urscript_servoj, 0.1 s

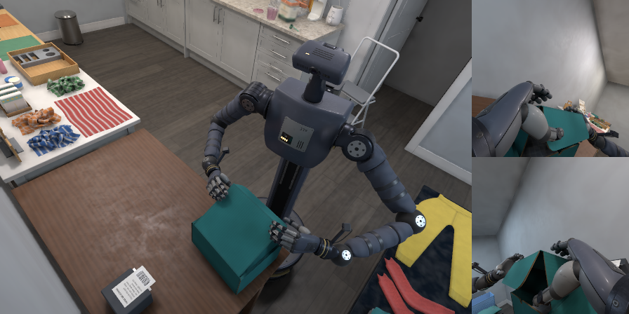R joints -15 37 -15 122 -23 23 107, 407 -92 202, 22 97 -12, 74 -9 66, 96, tips 16 -12 123, 21 105 124, 4 106 125, -13 107 122, -26 94 106. L joints 17 60 -37 110 -7 38 128, 435 126 245, -21 -97 -13, -84 25 -49, 69, tips 15 -6 124, 21 -89 125, 4 -91 125, -13 -92 121, -27 -94 107. Torso joints 704. Base. Camera 993 201 1057, -63 -32 -71, -55 83 11
servoj([-0.2561, 0.6497, -0.2645, 2.1271, -0.3956, 0.4036, 1.8713]) # right
rq_move(0) # right
set_thumb([0.016, -0.012, 0.123]) # right
set_index([0.021, 0.105, 0.124]) # right
set_middle([0.004, 0.106, 0.125]) # right
set_ring([-0.013, 0.107, 0.122]) # right
set_little([-0.026, 0.094, 0.106]) # right
servoj([0.3009, 1.0547, -0.6470, 1.9244, -0.1299, 0.6626, 2.2419]) # left
rq_move(71) # left
set_thumb([0.015, -0.006, 0.124]) # left
set_index([0.021, -0.089, 0.125]) # left
set_middle([0.004, -0.091, 0.125]) # left
set_ring([-0.013, -0.092, 0.121]) # left
set_little([-0.027, -0.094, 0.107]) # left
set_torso([0.704])
set_base([0.000, 0.000, 0.0000])

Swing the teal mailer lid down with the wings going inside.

servoj([-0.2546, 0.6507, -0.2675, 2.1272, -0.3954, 0.4019, 1.8737]) # right
set_thumb([0.015, -0.013, 0.122]) # right
set_ring([-0.013, 0.106, 0.121]) # right
set_little([-0.026, 0.091, 0.107]) # right
servoj([0.2828, 1.0678, -0.6337, 1.9427, -0.1158, 0.6197, 2.2396]) # left
rq_move(79) # left
set_thumb([0.015, -0.007, 0.124]) # left
set_index([0.022, -0.089, 0.125]) # left
set_middle([0.004, -0.089, 0.125]) # left
set_ring([-0.013, -0.087, 0.121]) # left
set_little([-0.027, -0.090, 0.108]) # left
set_base([0.000, 0.000, -0.0005])
